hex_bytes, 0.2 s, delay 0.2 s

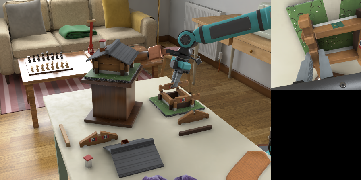R 189 630 1421, -25 96 -10, 39 0 -92, 13. Base. Camera 713, 0 42 91, 100 0 0

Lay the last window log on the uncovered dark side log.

813800842800800800FF7800800800
